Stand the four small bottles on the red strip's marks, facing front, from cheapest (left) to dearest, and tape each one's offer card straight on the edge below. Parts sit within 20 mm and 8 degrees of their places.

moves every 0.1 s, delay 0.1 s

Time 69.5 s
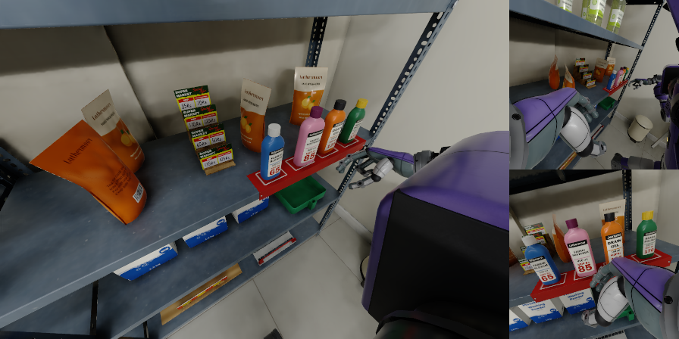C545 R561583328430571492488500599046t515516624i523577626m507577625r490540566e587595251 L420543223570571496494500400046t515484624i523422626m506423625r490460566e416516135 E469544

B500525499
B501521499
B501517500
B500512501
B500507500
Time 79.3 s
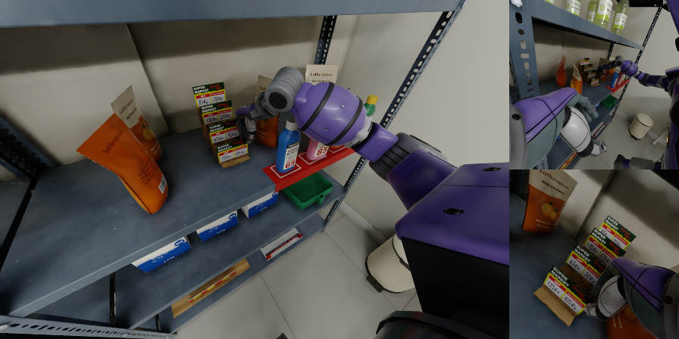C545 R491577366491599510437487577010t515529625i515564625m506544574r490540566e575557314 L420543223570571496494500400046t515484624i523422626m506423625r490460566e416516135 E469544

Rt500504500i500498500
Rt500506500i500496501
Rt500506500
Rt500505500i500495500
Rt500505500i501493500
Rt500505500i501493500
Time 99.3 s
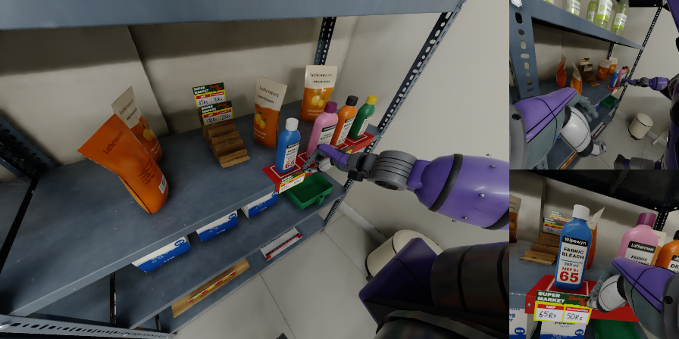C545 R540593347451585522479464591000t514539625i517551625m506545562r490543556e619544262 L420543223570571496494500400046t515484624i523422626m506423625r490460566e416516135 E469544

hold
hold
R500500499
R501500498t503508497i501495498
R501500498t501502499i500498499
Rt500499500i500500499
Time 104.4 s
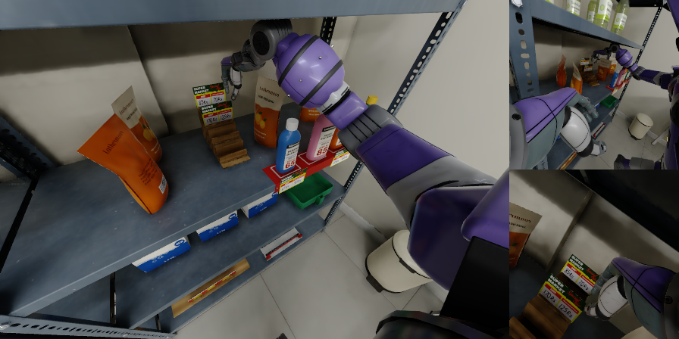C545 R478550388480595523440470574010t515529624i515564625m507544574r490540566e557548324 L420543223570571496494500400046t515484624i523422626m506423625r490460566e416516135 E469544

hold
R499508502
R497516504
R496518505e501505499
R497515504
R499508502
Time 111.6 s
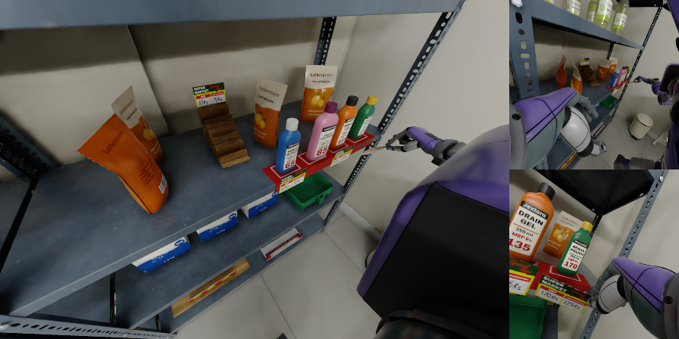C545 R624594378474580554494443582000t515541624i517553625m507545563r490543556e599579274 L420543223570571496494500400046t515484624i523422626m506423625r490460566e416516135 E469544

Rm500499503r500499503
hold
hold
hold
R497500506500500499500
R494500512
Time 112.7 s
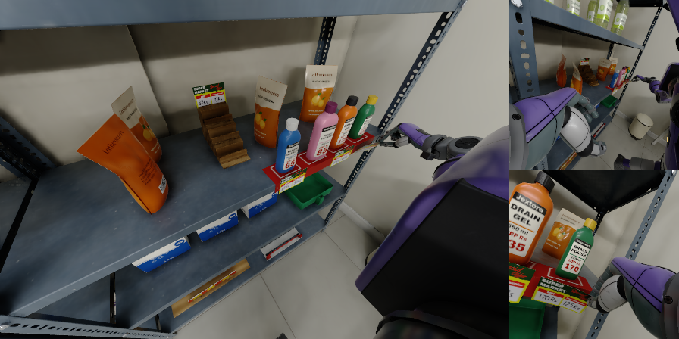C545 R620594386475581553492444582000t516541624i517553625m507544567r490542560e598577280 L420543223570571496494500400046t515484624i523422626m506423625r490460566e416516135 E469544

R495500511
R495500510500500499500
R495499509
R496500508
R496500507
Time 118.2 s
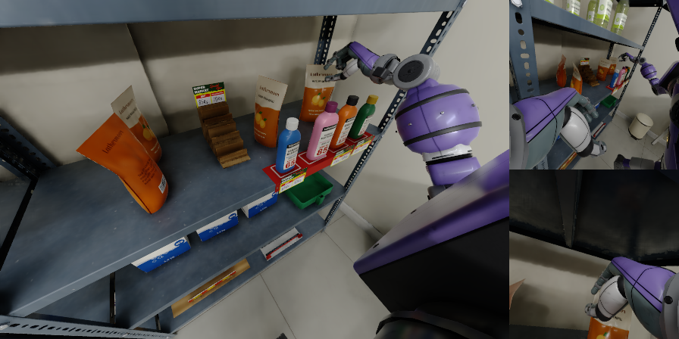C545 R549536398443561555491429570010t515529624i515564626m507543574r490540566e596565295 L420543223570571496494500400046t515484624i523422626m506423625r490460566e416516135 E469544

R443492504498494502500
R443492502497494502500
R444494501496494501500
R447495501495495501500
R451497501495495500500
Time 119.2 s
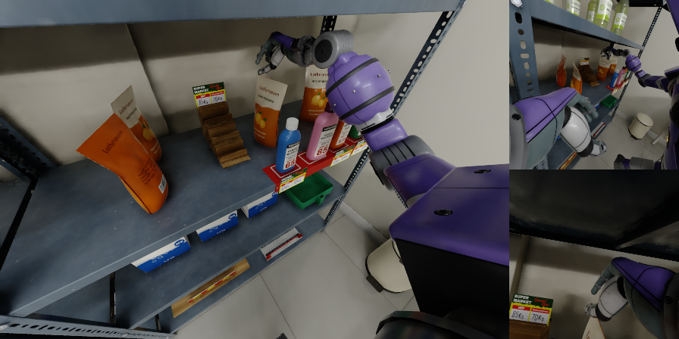C545 R498534399436570532478443579010t515529624i515564626m507543574r490540566e572558316 L420543223570571496494500400046t515484624i523422626m506423625r490460566e416516135 E469544

R462511508489497495500
R461513509487497494500
R462514509485498493500
R465514508486498493500
R478509505491499495500
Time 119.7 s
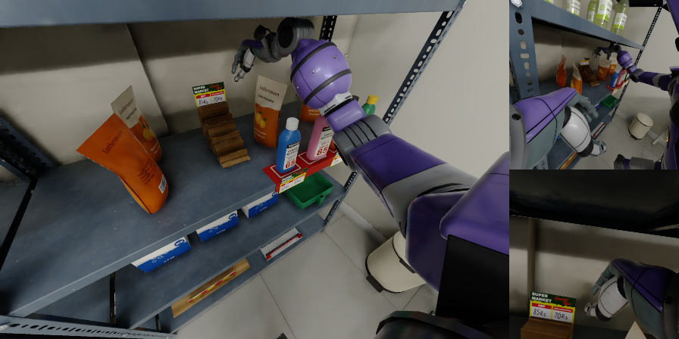C545 R479541402443582511469467589010t515529624i515564626m507543574r490540566e551550324 L420543223570571496494500400046t515484624i523422626m506423625r490460566e416516135 E469544

hold
hold
hold
hold
hold
R493505499
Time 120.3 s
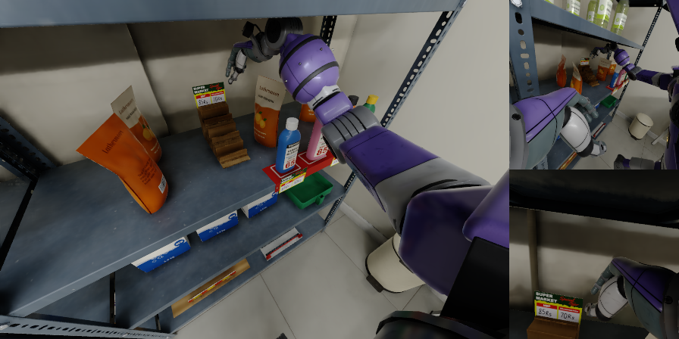C545 R477542402445583508468470590010t515529624i515564626m507543574r490540566e549549324 L420543223570571496494500400046t515484624i523422626m506423625r490460566e416516135 E469544

R487509498
R485511498
R487508499
R492505499
hold
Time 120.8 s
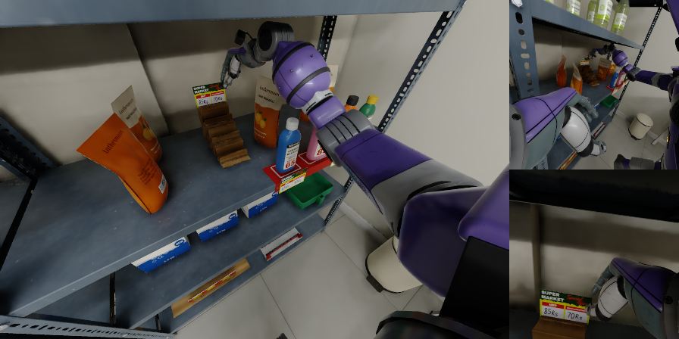C545 R471546402445583508468470590010t515529624i515564626m507543574r490540566e545551324 L420543223570571496494500400046t515484624i523422626m506423625r490460566e416516135 E469544

hold
Rt500502500i500497500
Rt500505500i500495500
Ri500494500
Rt500504500i500494500
Rt500503500i501494500
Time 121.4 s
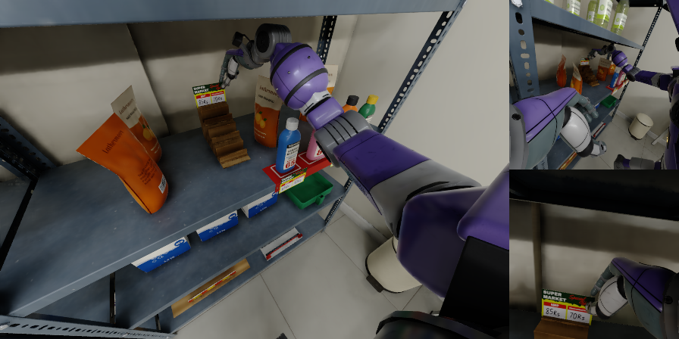C545 R471546402445583508468470590003t515533624i516559626m507543574r490540566e545551324 L420543223570571496494500400046t515484624i523422626m506423625r490460566e416516135 E469544

Rt500503501i501494500
Rt500503500i501494499
Rt500504500
R500499500t500506500
R501494499t500502500
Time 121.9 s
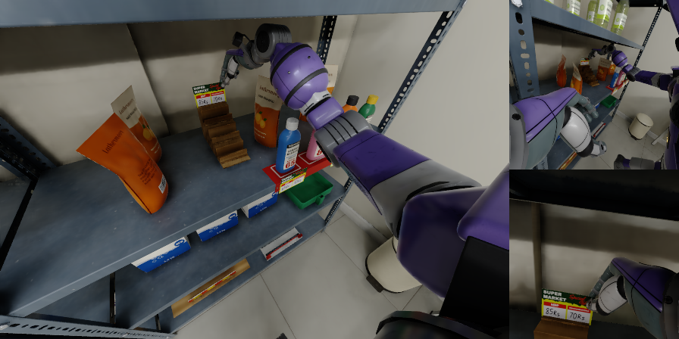C545 R471546402445583508468470590000t515537625i517552625m507543574r490540566e545551324 L420543223570571496494500400046t515484624i523422626m506423625r490460566e416516135 E469544

R502488496t501505498i501495498m500500499r500500499
R505487492t501508497i501491497m500500497r500500497
R507489489t501508497
R506494492t501508497m500500497r500500497
R502498496m500500497r500500497
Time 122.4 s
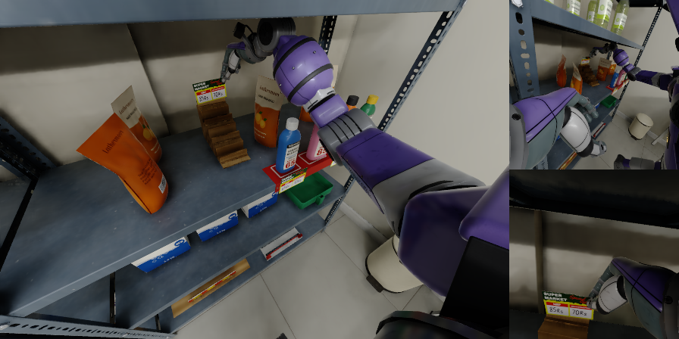C545 R473541398445583509468469590000t515539624i517550625m507543571r490540563e548550324 L420543223570571496494500400046t515484624i523422626m506423625r490460566e416516135 E469544

Rm500500497
Rm500500497r500500497
Rm500500497
Rm500500497r500501497
Rm500500497
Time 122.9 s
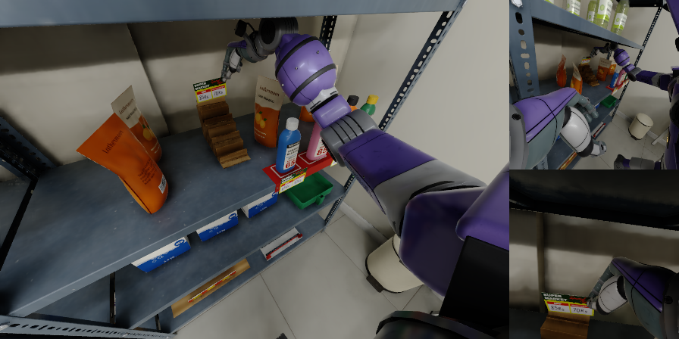C545 R473541398445583508468470590000t515539624i517550625m507544566r490541559e548550324 L420543223570571496494500400046t515484624i523422626m506423625r490460566e416516135 E469544

hold
R501500499m500501498r500501498
R505501493500498502500
R510503486500497504500
R514505479499496505500
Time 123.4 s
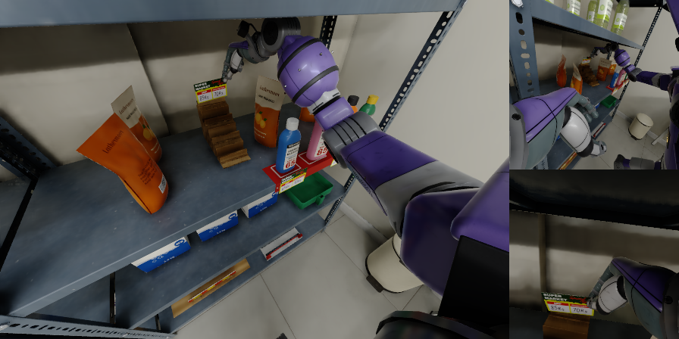C545 R475542395443581507467469589000t515539624i517550625m507545563r490542556e552553323 L420543223570571496494500400046t515484624i523422626m506423625r490460566e416516135 E469544

R517505474499496505500
R520505470499495506500
R523506465499494507500
R527506458499493507500
R529505455499493506500
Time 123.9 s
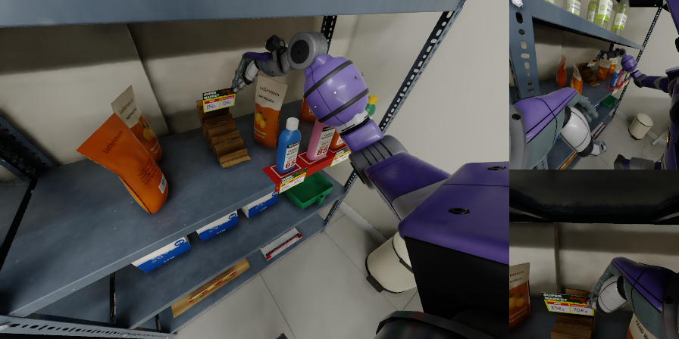C545 R486544378434575501463466586000t515539624i517550625m507545563r490542556e570563314 L420543223570571496494500400046t515484624i523422626m506423625r490460566e416516135 E469544

R530503453498493506500
R530502452497494505500
R529501453497494504500
R530501453498494503500
R532503456498495502500e521517464
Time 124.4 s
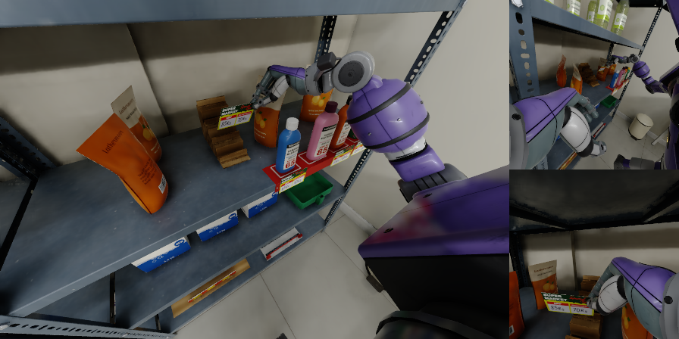C545 R502545353428569492457465583000t515539624i517550625m507545563r490542556e591567298 L420543223570571496495500400046t515484624i523422626m506423625r490460566e416516135 E469544

R534506458498497501500e513523463
R533509464497498500500e507524464
R533513470498499499500
R533518479498501498500
R533522487498502498500
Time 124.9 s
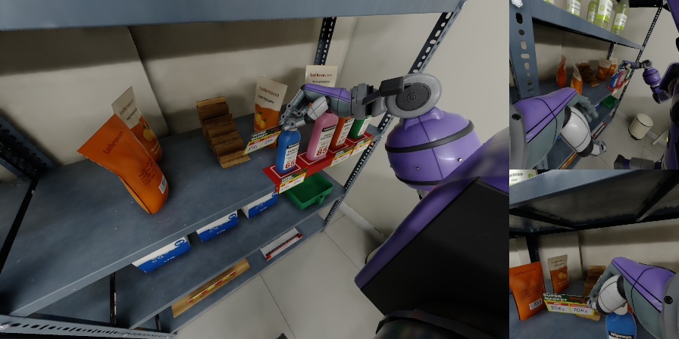C545 R519551336428568490456467584000t515539624i517550625m507545563r490542556e595580278 L420543223570571496494500400046t515484624i523422626m506423625r490460566e416516135 E469544

R536526493498504498500
R539529500499505497500
R541533506499507496500
R542534510500508496500
R542534513501508497500
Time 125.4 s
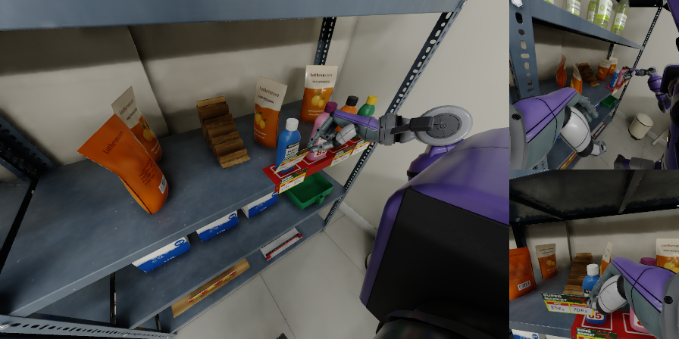C545 R539567337430572496464470588000t515539624i517550625m507545563r490542556e594588262 L420543223570571496494500400046t515484624i523422626m506423625r490460566e416516135 E469544

R541534515501509497500
R540533517501509496500
R539533517501509496500
R537531517502509497500
R534529516502509497500
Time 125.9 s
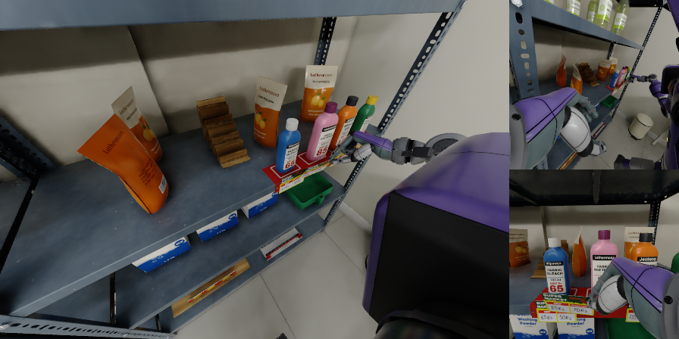C545 R560584346434575509477469592000t515539624i517550625m507545563r490542556e592591255 L420543223570571496494500400046t515484624i523422626m506423625r490460566e416516135 E469544

R531527515502509497500
R526523513502508497500
R516514508
R506505503501502499500
hold
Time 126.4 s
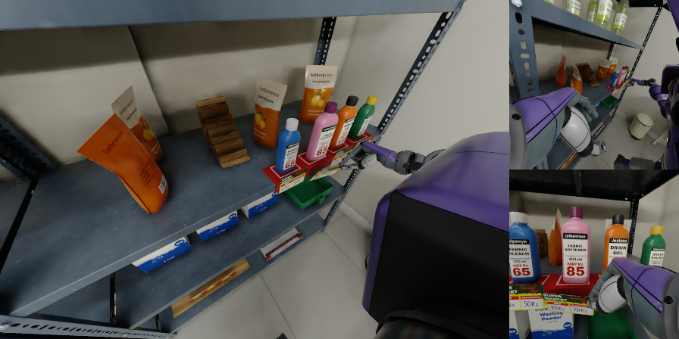C545 R571594352438577517485467593000t515539624i517550625m507545563r490542556e591592254 L420543223570571496494500400046t515484624i523422626m506423625r490460566e416516135 E469544

hold
hold
hold
R497500505
R495500510499500500500
R494500512
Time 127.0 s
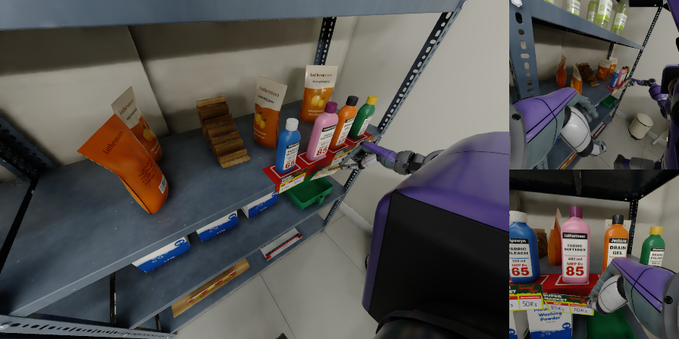C545 R571594353438577518486467593000t515539624i517550625m507545563r490542556e591592256 L420543223570571496494500400046t515484624i523422626m506423625r490460566e416516135 E469544

R495500512499500500500
R495500511499500500500
R495499509e499500511
R495499509499500500500e498500510
R495500508
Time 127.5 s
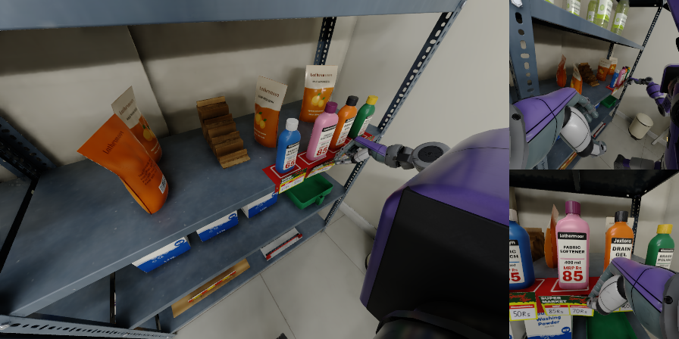C545 R568593359438577516485469594000t515539624i517550625m507545563r490542556e591591262 L420543223570571496494500400046t515484624i523422626m506423625r490460566e416516135 E469544

R496500507499499500500
R497500507
R497500507t502507498i502492497r500501500
R497500506
hold
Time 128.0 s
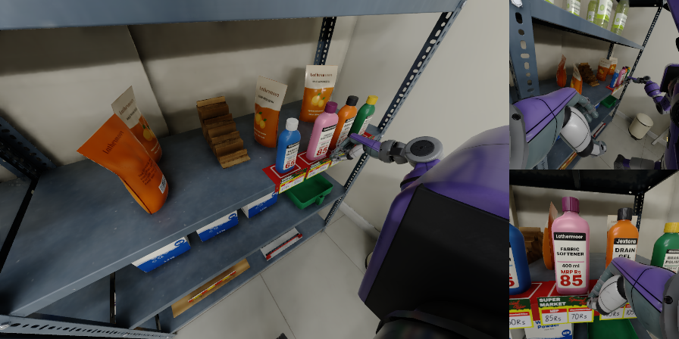C545 R566593362438577514484470594000t515539624i517550625m507545563r490543556e591590265 L420543223570571496494500400046t515484624i523422626m506423625r490460566e416516135 E469544

hold
hold
hold
hold
R500500498
R501500497t501505498i500494498
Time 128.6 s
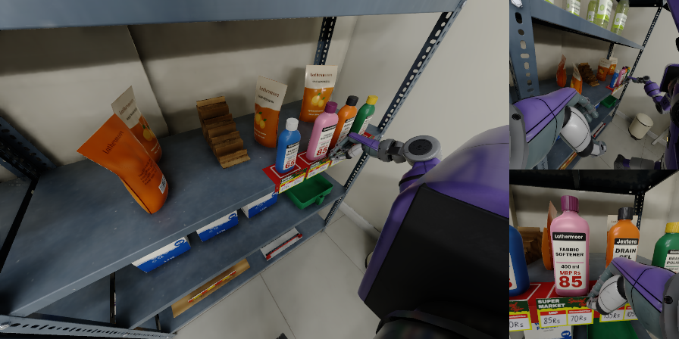C545 R566593362438577514484470594000t515538624i518550625m507545563r490543556e591590265 L420543223570571496494500400046t515484624i523422626m506423625r490460566e416516135 E469544

R501500498499500500500t500502499i500498499
R500500499t500499500i500501500
Rt500498500
Rt500497500i500502500
Rt500497500i500502500
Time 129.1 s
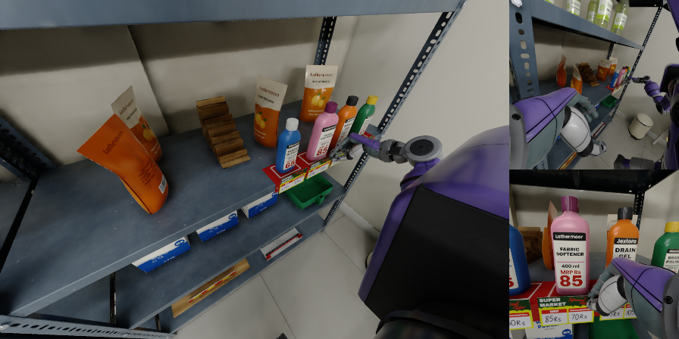C545 R566593362438578514484471594000t515537624i518552625m507545563r490543556e591590265 L420543223570571496494500400046t515484624i523422626m506423625r490460566e416516135 E469544

Rt500494501i499508500m500500502r500499502
Rt500496501i498510500m500499506r500499505
Rt500498500i498510499m500498507r500497506
Ri497510500m500498505r500498507
Ri497510501m500499503r500499505
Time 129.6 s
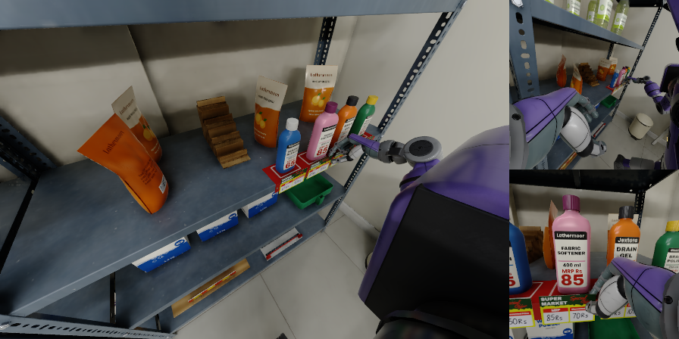C545 R566594362438578514484471594005t515532624i516561624m507543570r490540562e591590265 L420543223570571496494500400046t515484624i523422626m506423625r490460566e416516135 E469544

Ri499503501m500500502
Ri500497501m500500502r500500502
Rm499500502
Rm499501502
R501499500i500498500
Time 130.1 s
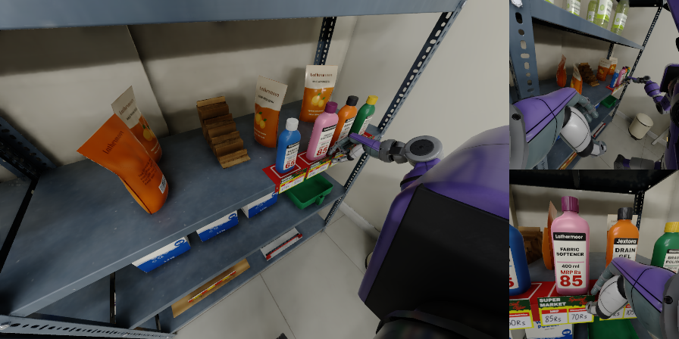C545 R566593362438578514484471594005t515532624i515562626m506542573r490540566e591590265 L420543223570571496494500400046t515484624i523422626m506423625r490460566e416516135 E469544

R505491500m500501501
R509483498
R509483487498497500500
R506489475495492500500t501497500i500503499
R499493466492487501500t500492500i499508499
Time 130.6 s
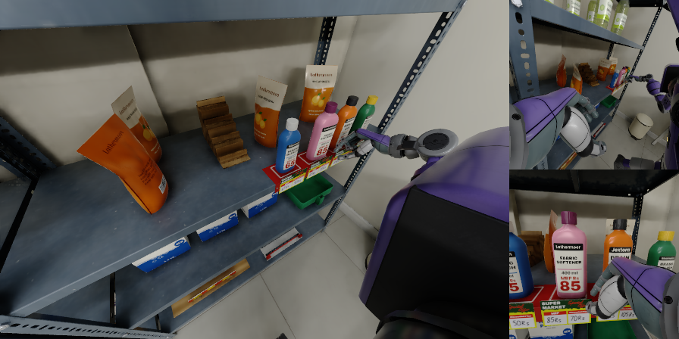C545 R569587356438578508480474594006t515532624i515562625m506543574r490540566e595587264 L420543223570571496494500400046t515484624i523422626m506423625r490460566e416516135 E469544

R492495461490483501500t500486500i499514500
R486495458487480501500t500487500i500513500
R483494457485478502500i500508500
R483494460484478502500i500503500
R486495466486481501500
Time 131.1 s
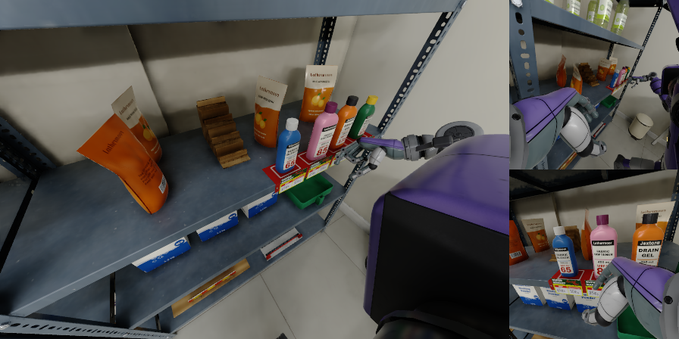C545 R563584334440574470449494586028t515517624i515576625m506543574r490540566e601582262 L420543223570571496494500400046t515484624i523422626m506423625r490460566e416516135 E469544

R492496479491487501500
R497499492
R500500499
hold
hold
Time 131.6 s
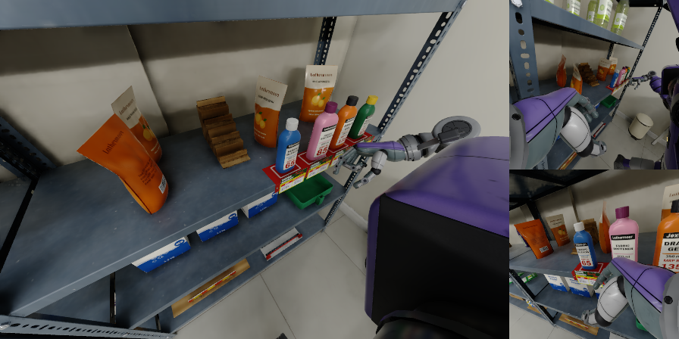C545 R561583328444571458440500580029t515517624i515577625m506543574r490540566e602580263 L420543223570571496494500400046t515484624i523422626m506423625r490460566e416516135 E469544

hold
hold
hold
hold
hold
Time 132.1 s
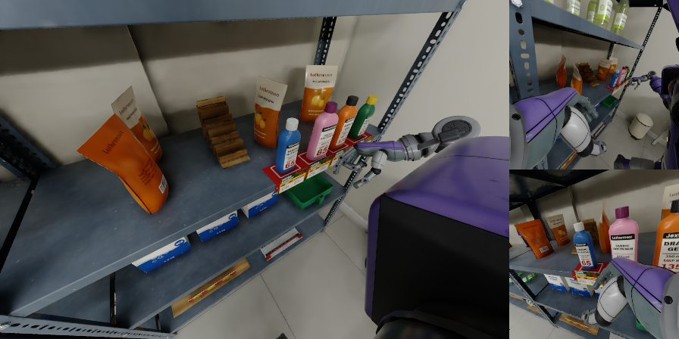C545 R561583328444571458440500580029t515517624i515577625m506543574r490540566e602580263 L420543223570571496494500400046t515484624i523422626m506423625r490460566e416516135 E469544

hold
hold
hold
hold
hold
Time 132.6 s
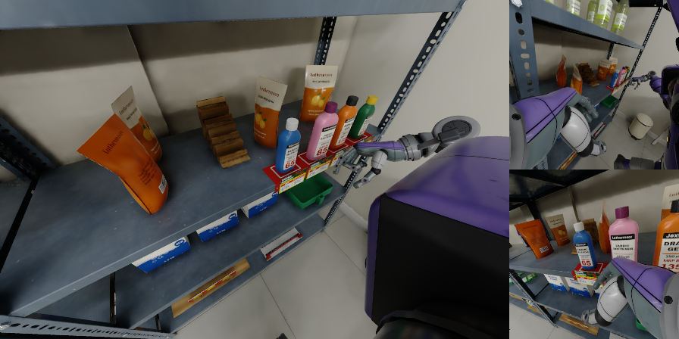C545 R561583328444571458440500580029t515517624i515577625m506543574r490540566e602580263 L420543223570571496494500400046t515484624i523422626m506423625r490460566e416516135 E469544

done
